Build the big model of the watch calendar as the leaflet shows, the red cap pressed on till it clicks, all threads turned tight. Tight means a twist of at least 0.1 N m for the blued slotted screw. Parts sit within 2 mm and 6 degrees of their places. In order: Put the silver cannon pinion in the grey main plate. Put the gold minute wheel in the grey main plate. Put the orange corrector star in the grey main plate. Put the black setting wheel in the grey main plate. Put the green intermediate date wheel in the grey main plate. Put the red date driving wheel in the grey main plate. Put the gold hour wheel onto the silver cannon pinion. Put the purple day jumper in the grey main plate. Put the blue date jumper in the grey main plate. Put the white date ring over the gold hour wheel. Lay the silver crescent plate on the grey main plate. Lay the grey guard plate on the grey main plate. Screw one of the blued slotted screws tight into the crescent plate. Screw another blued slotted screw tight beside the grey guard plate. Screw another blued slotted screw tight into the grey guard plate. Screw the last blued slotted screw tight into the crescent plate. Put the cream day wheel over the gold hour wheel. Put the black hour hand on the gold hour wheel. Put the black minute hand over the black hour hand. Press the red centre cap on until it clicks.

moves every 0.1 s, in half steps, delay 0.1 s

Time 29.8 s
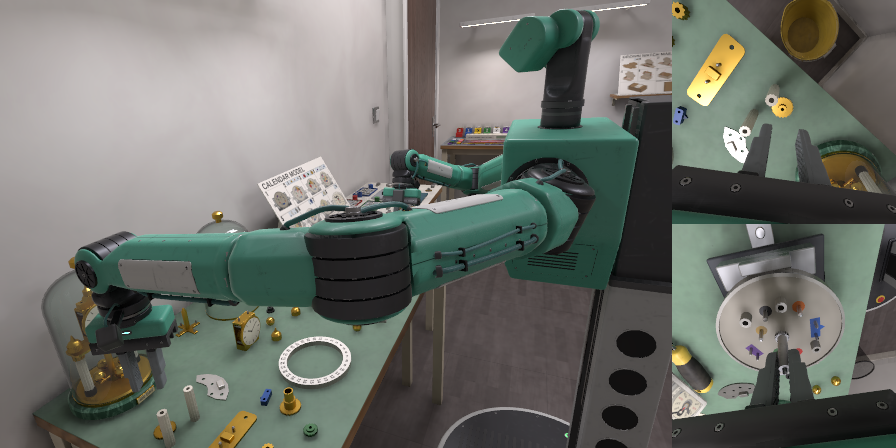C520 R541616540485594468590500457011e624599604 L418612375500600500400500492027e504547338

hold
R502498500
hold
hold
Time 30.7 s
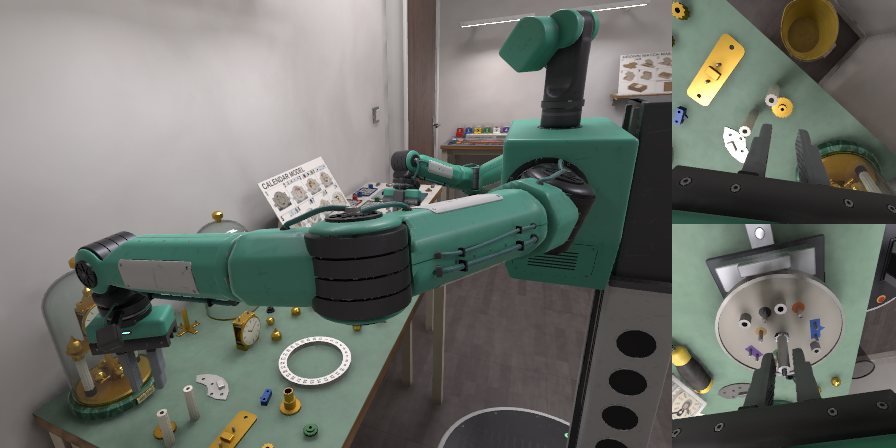C520 R541617540484593468590501457017e624599604 L418612375500600500400500492027e504547338

R502496500 L504500501
R504482501 L505508503
R503462503500498498500 L505520505
R510450511502490499500 L505526505
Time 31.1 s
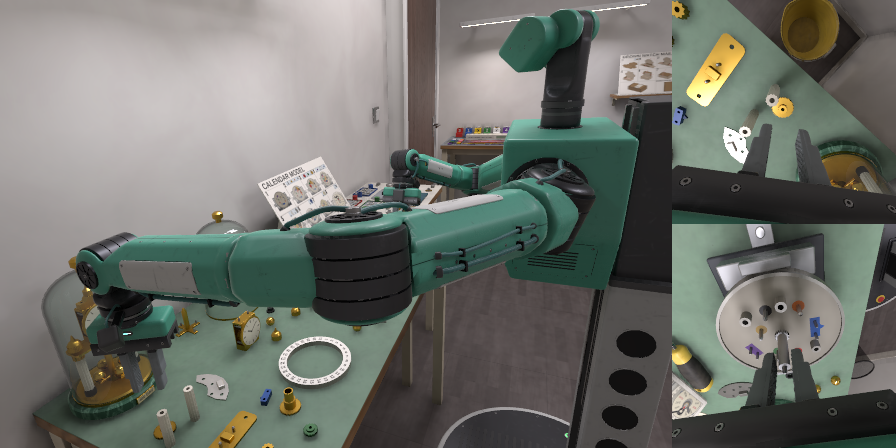C520 R541615540485593468590500457017e623598604 L418613375500600500400500492027e504547338

R518446525504478499510 L503526505
R535460550507460498500 L503526503
R552480575509444498500e546446524 L504526501
R558498589511436499500e562444524 L504526501
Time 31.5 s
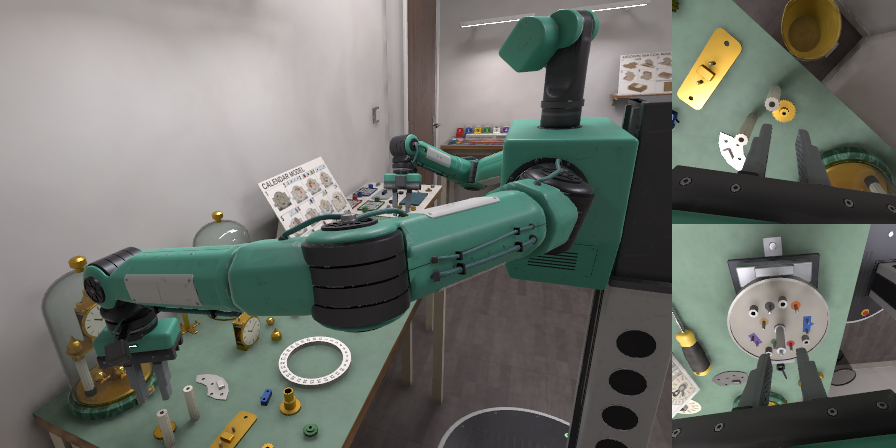C520 R546605547493595469598500479027e626589608 L418620376500600500400500492027e503549339

R560512591511434499500e564458516 L504526501
R558522591510432500500e567454512 L502528500
R556530590512432503500e568456509 L502528500
R553538585511432505500 L504528501
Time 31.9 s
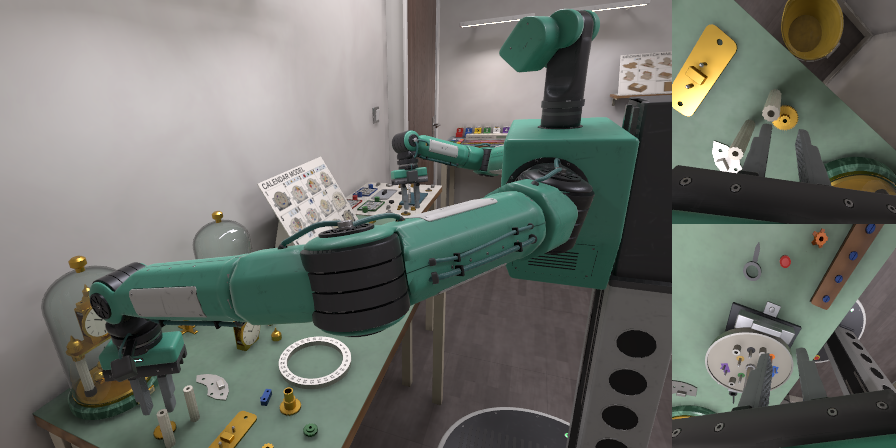C520 R557607565505597476597500522027e638581610 L419626376500600500400500492027e503551339

R550548580511432505500 L502528500
R541560568511434507500 L502528500
R532566553509440506500 L502528499
R519560531505456505500 L500518498
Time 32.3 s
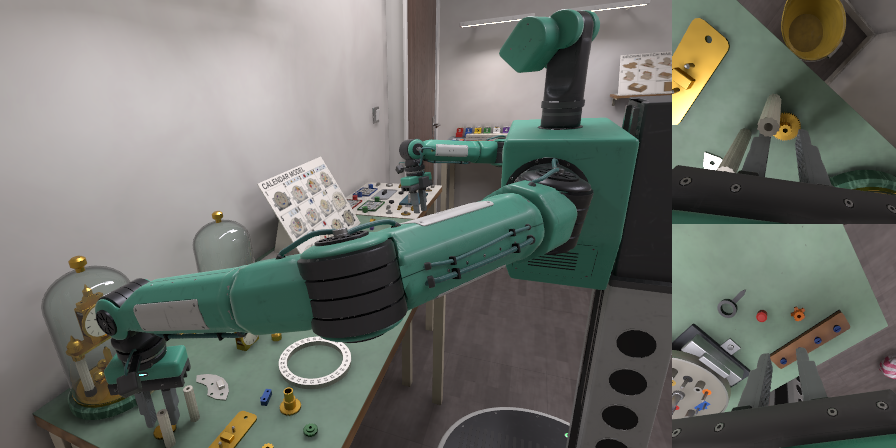C520 R567618582510599488575500566027e652575610 L419633377500600500400500492027e502553340

R509546515503474505500 L502506499500500500473
R505526505501488502500 L502500500
R504508501502496500500
hold
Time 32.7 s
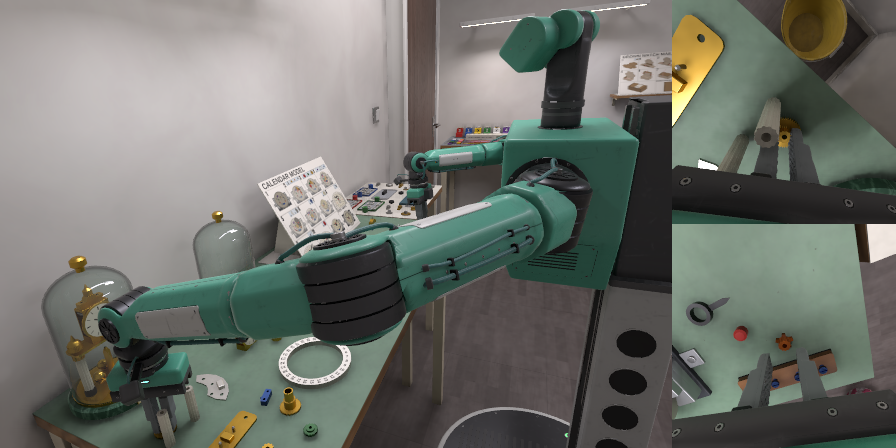C520 R570628587510599493558500582027e656575609 L419635376500600500400500492012e501554340

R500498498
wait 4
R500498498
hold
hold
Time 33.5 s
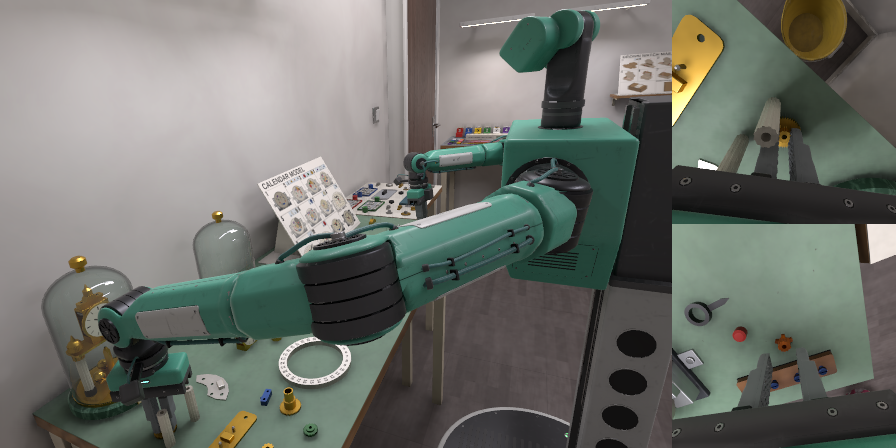C520 R570628587510599493558500582027e656575609 L419635376500600500400500492011e501554341

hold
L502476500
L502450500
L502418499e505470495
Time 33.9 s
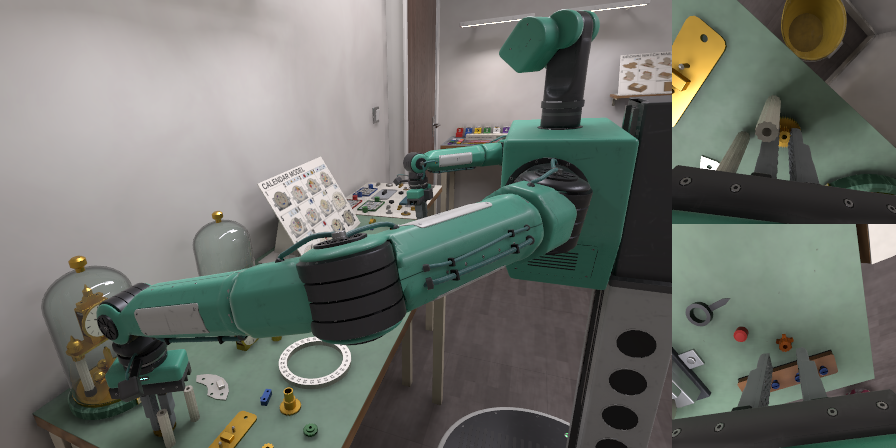C520 R569628587510599493558500582027e656575609 L419632377500600500400500492011e502554340

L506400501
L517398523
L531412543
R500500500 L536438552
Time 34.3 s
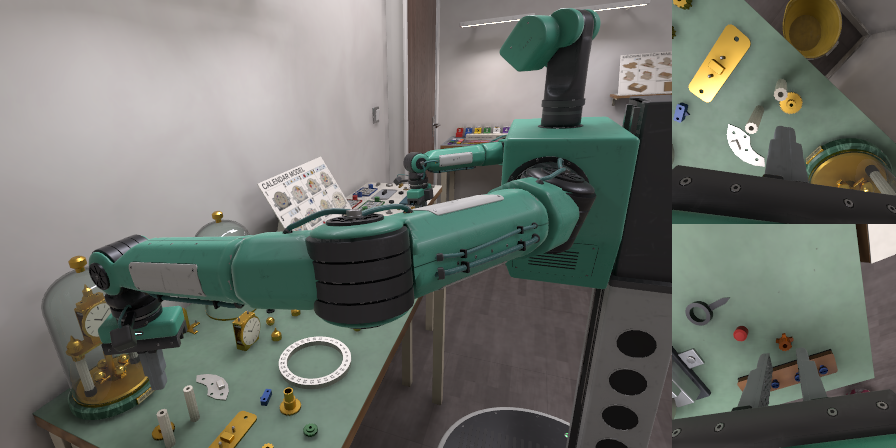C520 R570628587510599493558500582027e656574609 L421612380500600500400500492000e504547338

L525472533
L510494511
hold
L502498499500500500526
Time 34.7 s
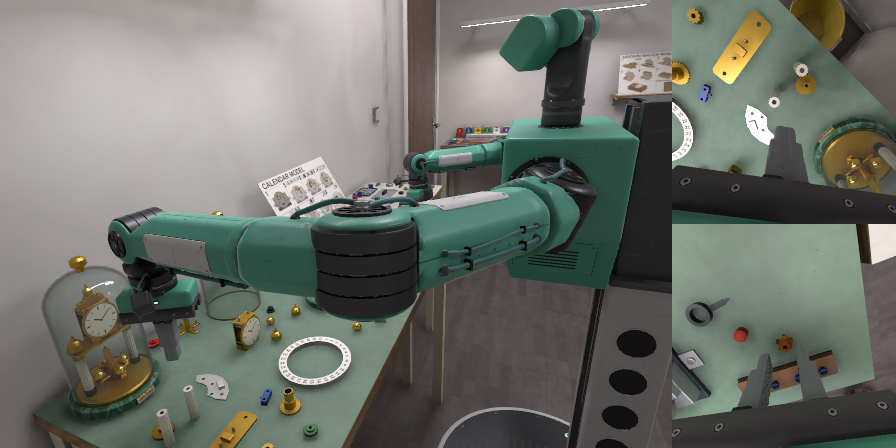C520 R569628587510599493558500582027e656575609 L425607385500600500400500492000e505545337

L498494491
L488488481
L479496468
L472512456
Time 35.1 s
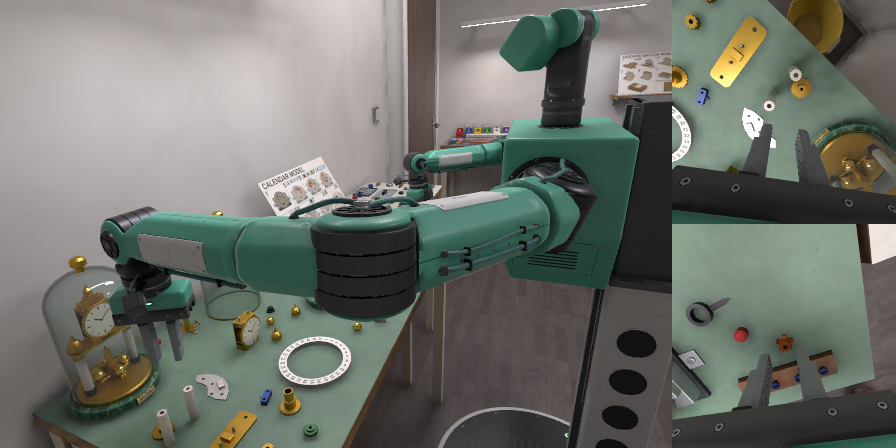C520 R569628587510599493558500582027e656575609 L423605383500600500400500492026e505545337

L475526461
L483528475
L495520488
L500508498
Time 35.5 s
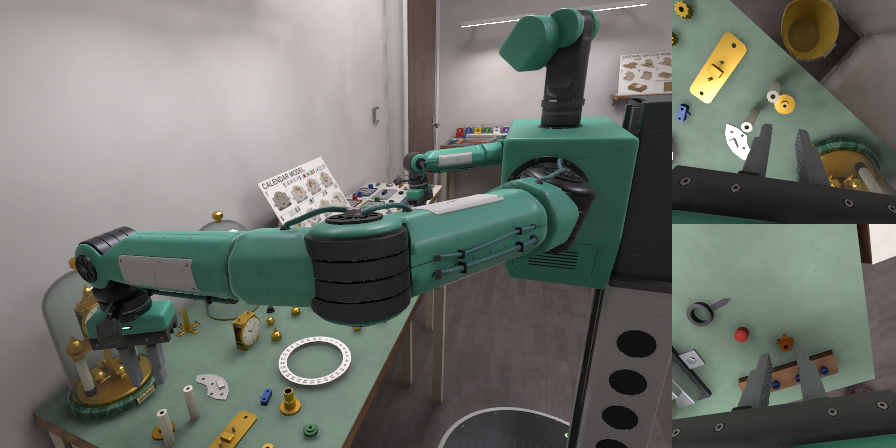C520 R569628587510599493558500582027e656575609 L418611376500600500400500492026e504547338

hold
hold
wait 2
L502496499
hold
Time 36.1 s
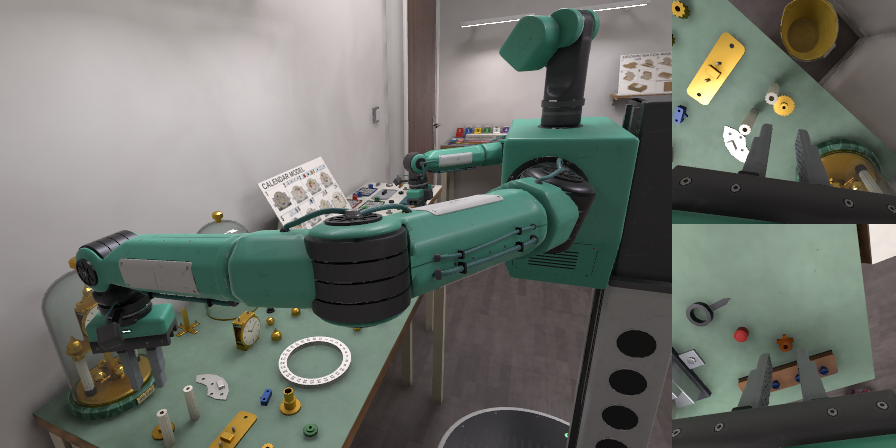C520 R569628587510599493558500582027e656575609 L418612376500600500400500492026e504547338

L502498499
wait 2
L502500499
L502510499
L502522500502500500500
